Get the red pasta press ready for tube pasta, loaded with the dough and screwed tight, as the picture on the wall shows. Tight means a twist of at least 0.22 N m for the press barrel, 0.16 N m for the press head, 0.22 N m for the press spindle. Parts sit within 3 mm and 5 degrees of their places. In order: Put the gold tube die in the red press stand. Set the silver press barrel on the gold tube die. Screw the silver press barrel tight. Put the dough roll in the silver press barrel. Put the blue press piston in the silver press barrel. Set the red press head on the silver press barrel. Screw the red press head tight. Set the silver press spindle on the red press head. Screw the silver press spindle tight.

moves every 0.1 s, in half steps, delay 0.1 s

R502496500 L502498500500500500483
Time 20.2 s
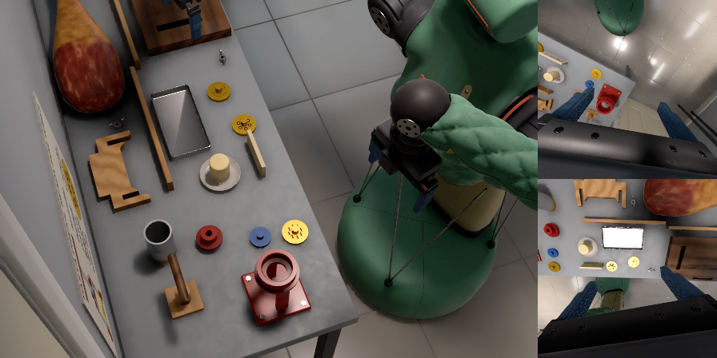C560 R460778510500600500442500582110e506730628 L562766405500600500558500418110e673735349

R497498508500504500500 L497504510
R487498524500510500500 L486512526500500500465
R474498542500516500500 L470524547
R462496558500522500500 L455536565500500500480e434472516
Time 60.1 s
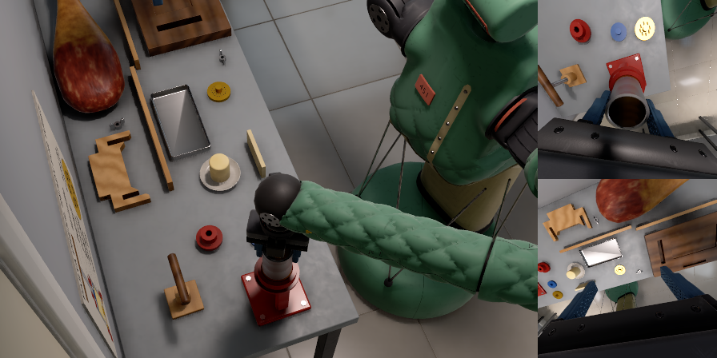C560 R443777534500600500474500596110e510740641 L512812391500600500599500484058e630741347

L504498499500592500500
L504498499500612500500e482546476
L502498500500614500500e485544478
L502498500500618500500e483542480
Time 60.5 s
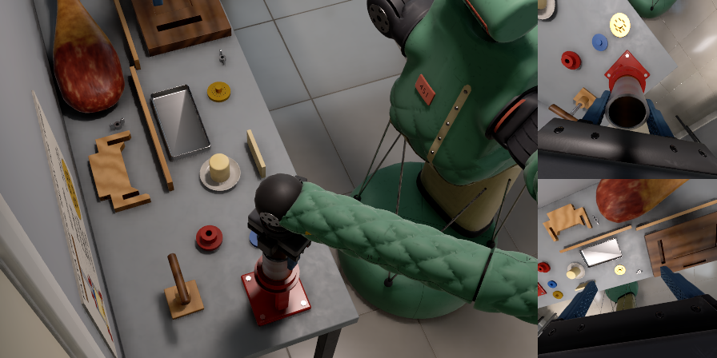C560 R443777534500600500473500596110e510740641 L512812391500600500571500430058e630746344

L502498500500614500500
L502498500500616500500e481542483
L502498502500614500500
L502498502500614500500e482538486
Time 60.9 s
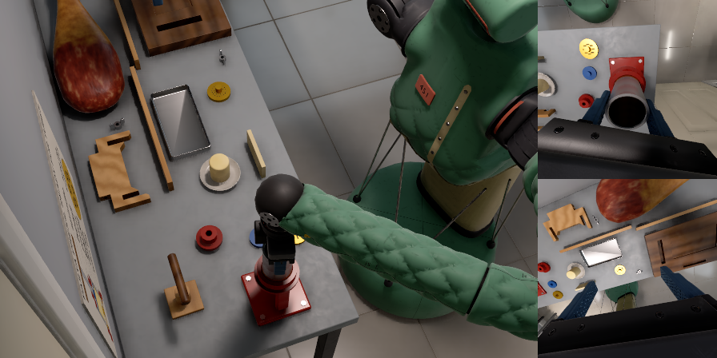C560 R443777534500600500473500596110e510740641 L512812391500600500498500400058e628754340

L502498502500616500500
L502498502500614500500e482538488
L502498502500614500500e482534490
L503498504500616500500
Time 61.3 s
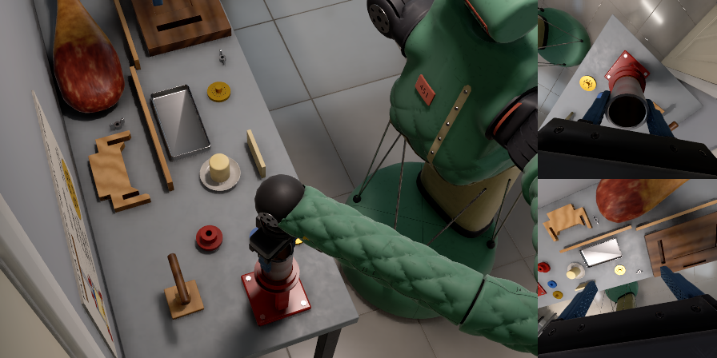C560 R443777534500600500473500596110e510740641 L512812390500600500425500434058e627762337

L503498504500616500500e482534490
L503498504502616500500
L503498504502616500500e483532492
L505498503500616500500
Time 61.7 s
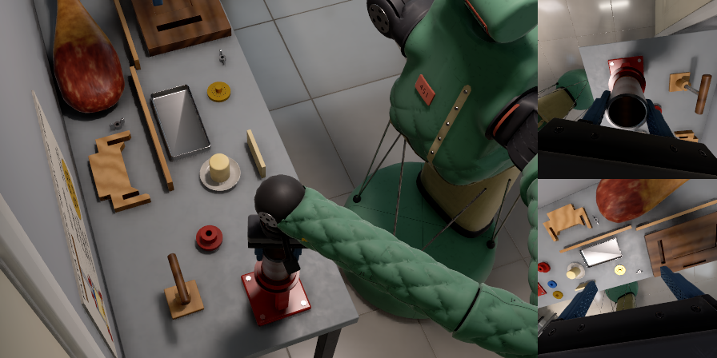C560 R443777534500600500473500596110e510740642 L512812390500600500401500510058e625768335

L505498503500614500500e483530494
L505498503500614500500
L505498503500614500500e483528496
L505498503500596500500
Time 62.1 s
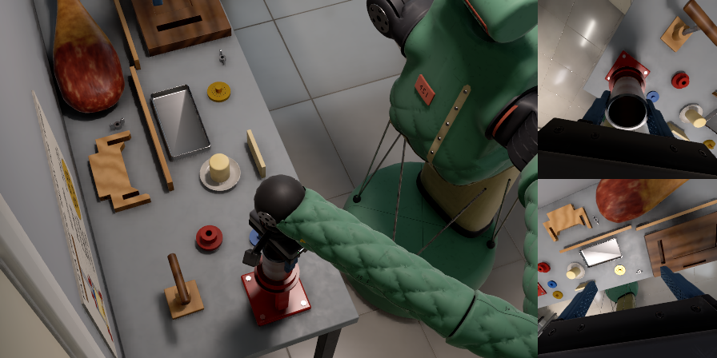C560 R443777534500600500474500596110e510740642 L512812390500600500439500579058e624774333

L505498503500580500500
L505498503500558500500
L506498501500544500500e490510499
L504498501500526500500
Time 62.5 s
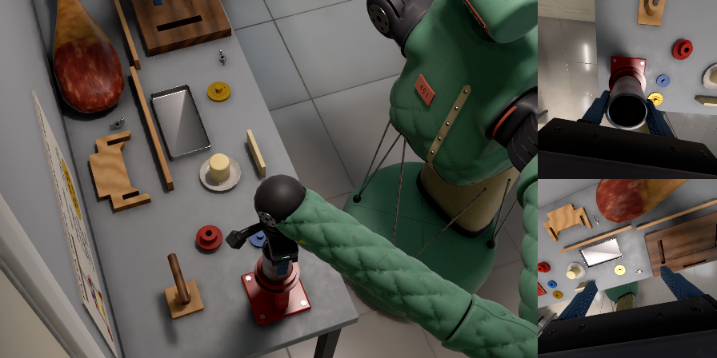C560 R444777534500600500473500596110e510740641 L512812391500600500482500598059e622778332

hold
hold
hold
L502498502500504500512
hold
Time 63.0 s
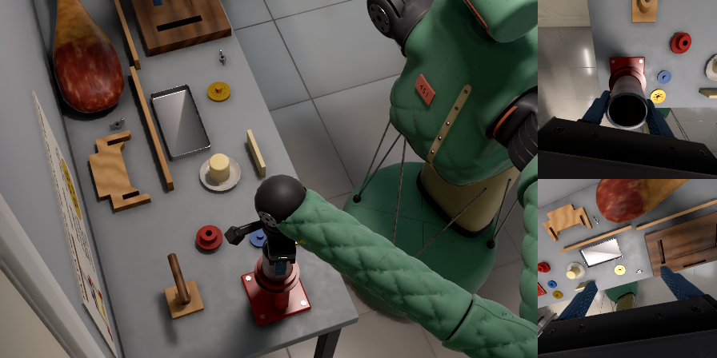C560 R443777534500600500473500596110e510740641 L512813391500600500489500599059e623778332

hold
hold
hold
hold
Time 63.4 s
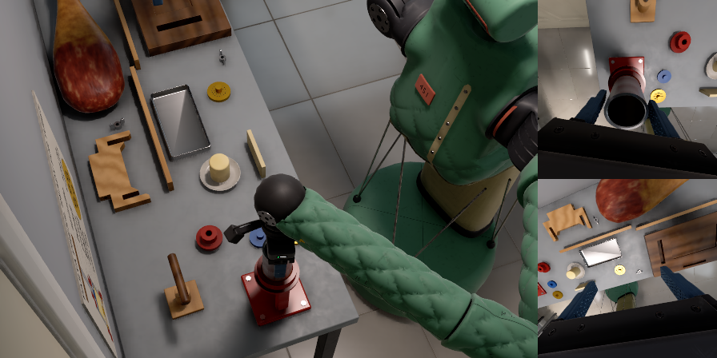C560 R443777534500600500474500596110e510740641 L512813391500600500491500600071e622778332

hold
hold
L504496499
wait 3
L504478499
L504454499
L502426502e488472512
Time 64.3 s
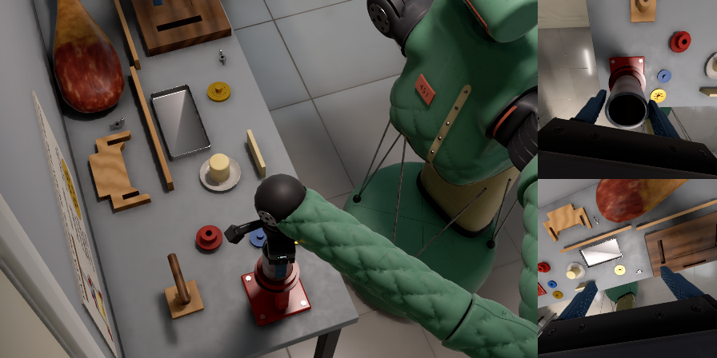C560 R443777534500600500473500596110e510740641 L512811391500600500491500600071e622777333

L497414510500498500500e480464517
L482420543500496500500e456456529
L467442578500494500500e429462537
L454482602500492500500e413472541
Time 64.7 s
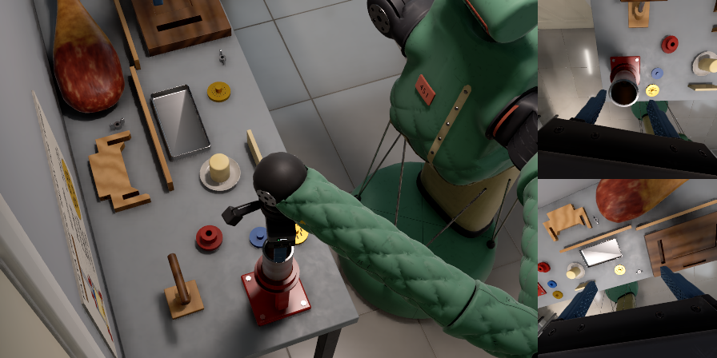C560 R444777534500600500474500596110e510740641 L511796394500600500489500599071e619770336

L451516606500492500500e409486542
L452542604500492500500e411500539
L454550604500492502500e407508542
L456556601500492502500e409512544
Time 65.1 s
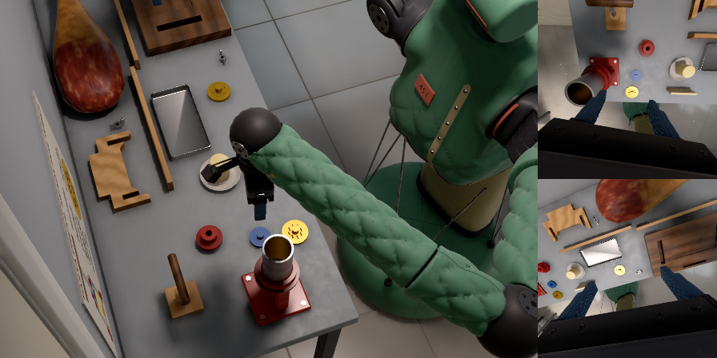C560 R443778534500600500474500596110e510740641 L500798415500600500484500599071e603765344

L456560601500492502500e410516545
L456566599502492500500e410520547
L457570595502492500500e412524549
L459574593500492502500e415526553
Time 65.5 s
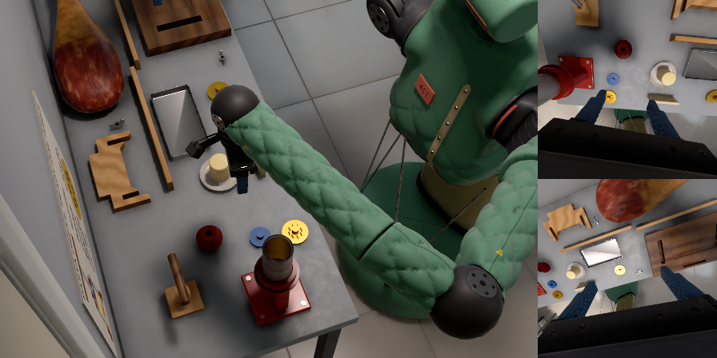C560 R443777534500600500473500596110e510740641 L491810436500600500478500598071e586767353

L462572586500494502500e420534550
L467570578500494502500e426534549
L472566569500494502500e434534546
L478556554e447530538
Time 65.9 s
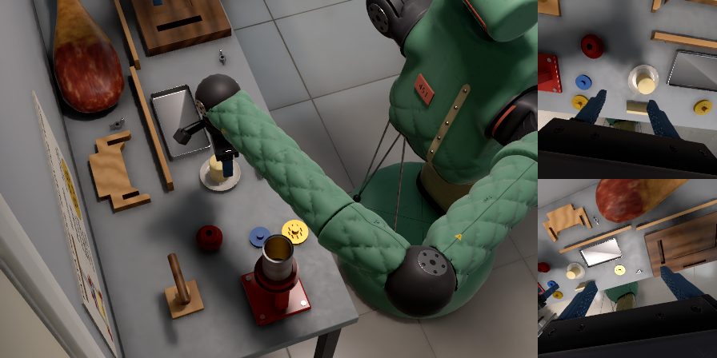C560 R443777534500600500473500596110e510739641 L482826454500600500474500596071e570771363

L485546537502498500500e460528528
L491536523502498500500e470526518
L498532512
L501524504
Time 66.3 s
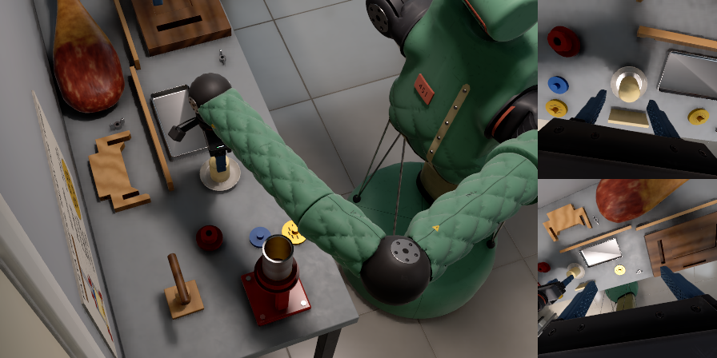C560 R443777534500600500473500596110e510739641 L478837463501600500471500596071e563775369

L502520502
hold
hold
hold
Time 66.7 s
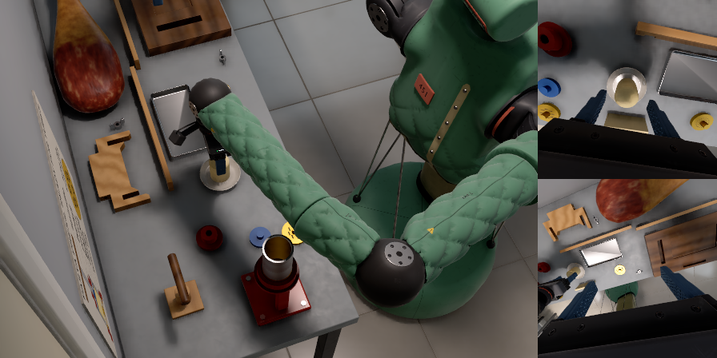C560 R443777534500600500474500596110e510739641 L478841464500600500471500596071e561778369

hold
L506508499
L510518501498500502500
L510524501
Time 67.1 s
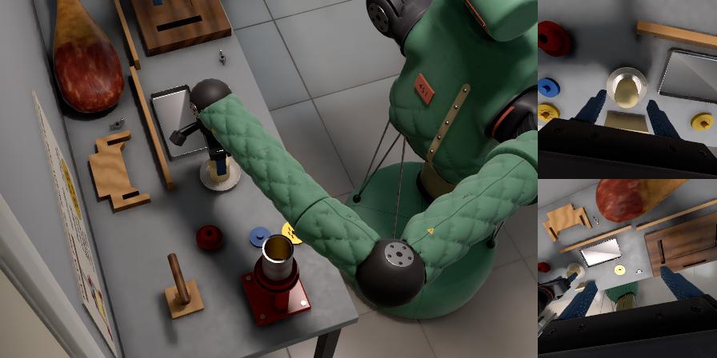C560 R444777534500600500474500596110e510739641 L478842464500600500471500596071e562778369

L506522499
L504518499
L502512500
L502506500
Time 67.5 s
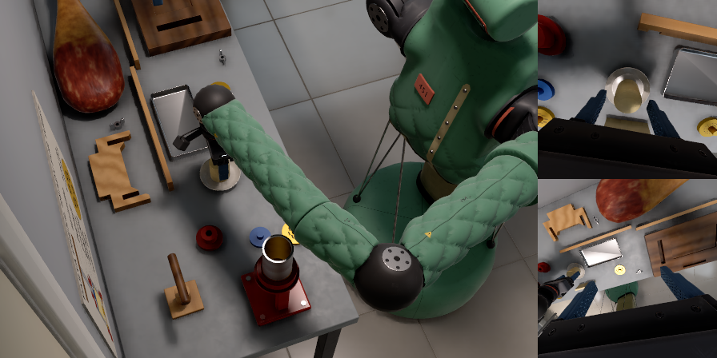C560 R443777534500600500474500596110e510739641 L479847464499600500471500596071e561781368

hold
hold
L504496499500500500468
hold
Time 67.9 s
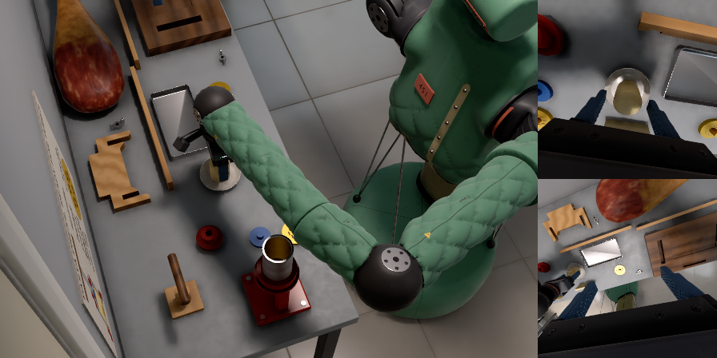C560 R443777534500600500473500596110e510739641 L479848464499600500471500596071e561782368

hold
hold
hold
hold
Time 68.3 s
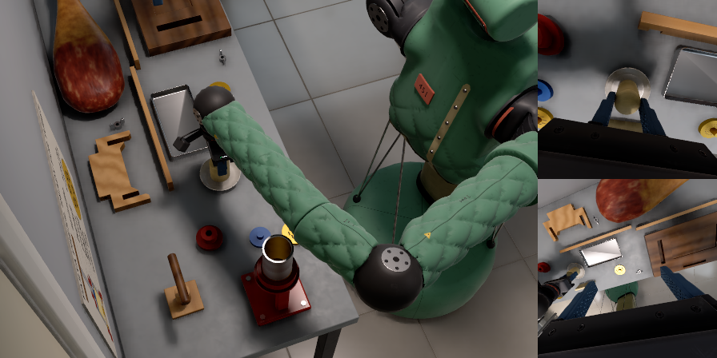C560 R443777534500600500473500596110e510739641 L479848464500600500471500596041e561782368

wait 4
L502476500e497492507
L504454497502500500500e499482508
L507426491e508470503
L511410480e516466498
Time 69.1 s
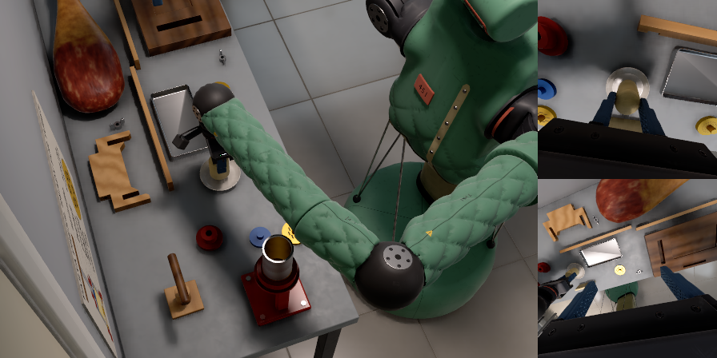C560 R443778534500600500473500596110e510739641 L479844464500600500471500596040e562779368

L519396463e529462488
L527394448e539464478
L534392430500498500500e552464468
L539400422e556470466
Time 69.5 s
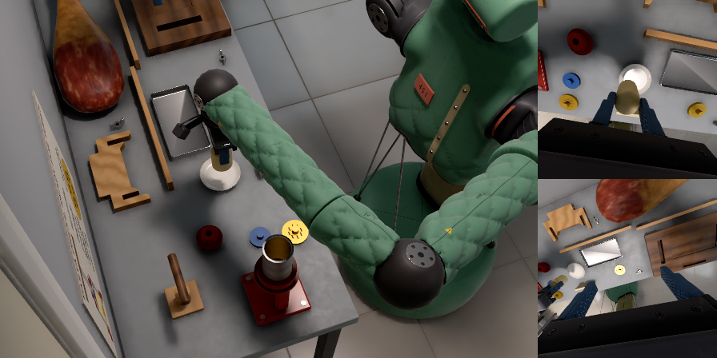C560 R443777534500600500473500596110e510739641 L482825457500600500471500596040e569770365

L540408415e561474463
L542414413e561480463
L543418409e563484462
L545424407e564488464
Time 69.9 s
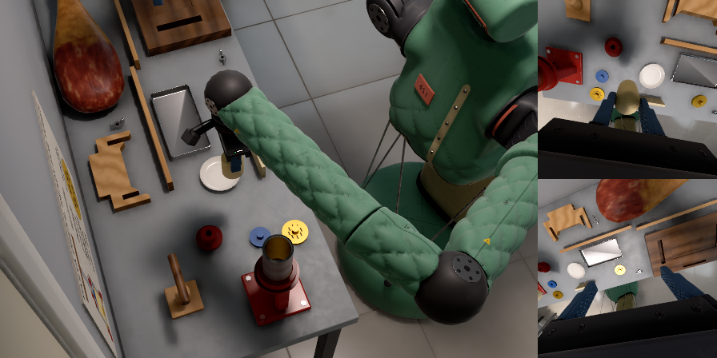C560 R444777534500600500474500596110e510740641 L490806440500600500470499595040e584764356

L546430402e566492464
L550432398500498498500e568494466
L550438398e566498468
L550446398e564504468
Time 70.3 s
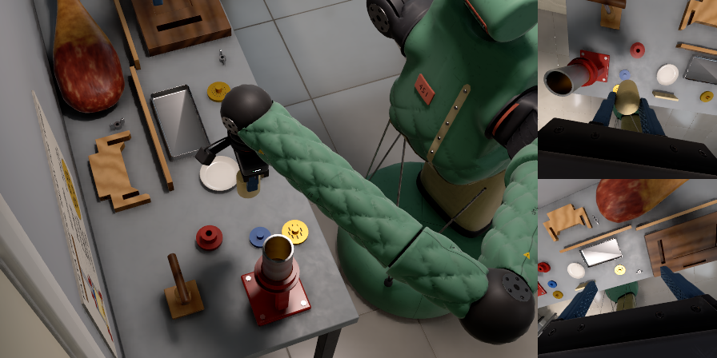C560 R444777534500600500474500596110e510740641 L499792420500600501470499595040e600761347

L547458404e562510469
L542472413e553512474
L536488428e541516478
L530500441498498500500e532518481
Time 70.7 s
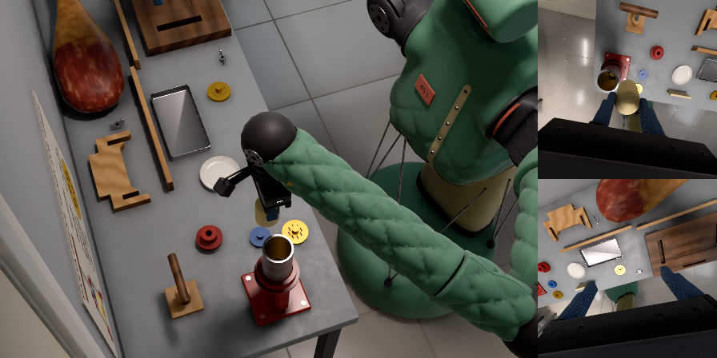C560 R444777534500600500474500596110e510740641 L508783400500600501470499595040e614761341

L519514463e518520485
L513522478e509518491
L507524491
L505518495
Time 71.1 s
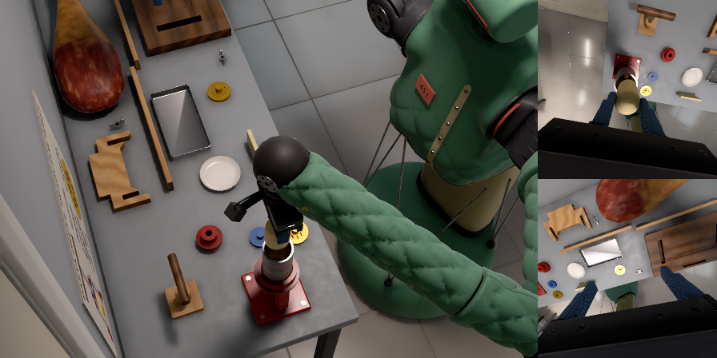C560 R443777534500600500474500596110e510740641 L512786391500600500469500595040e621764337

L504508499
L504502499
hold
hold
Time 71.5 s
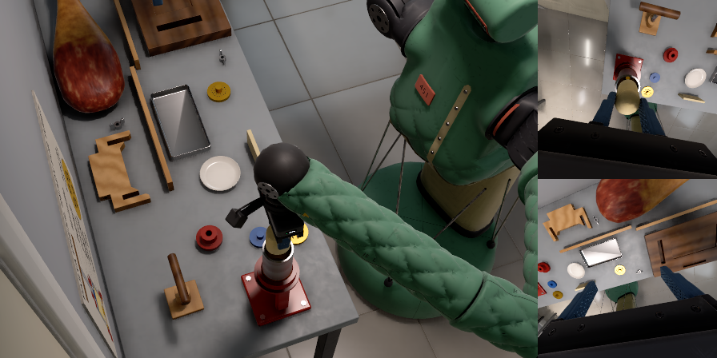C560 R443777534500600500473500596110e510740641 L512789391500600500469500595040e622766337

L504502499
L504508499
L504512499
L502510500
